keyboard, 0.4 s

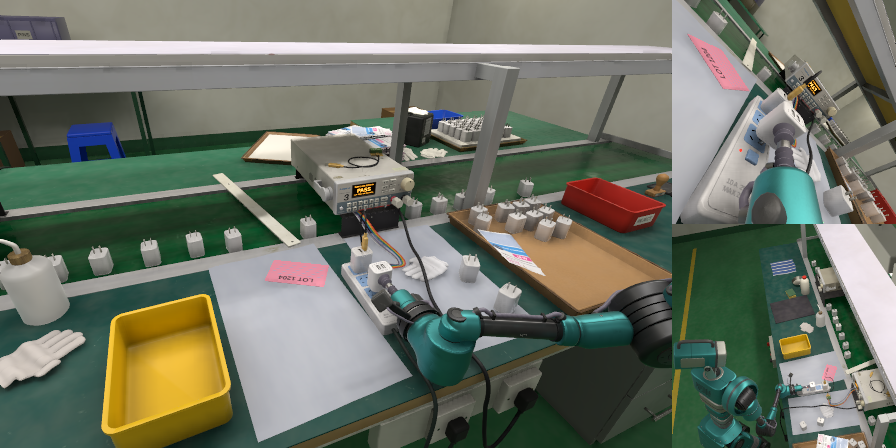R 103 426 532, -38 0 92, 42 -89 17, 0. Camera 496, 2 50 86, 100 -3 0

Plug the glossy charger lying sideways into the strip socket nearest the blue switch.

> a1 f3 w1
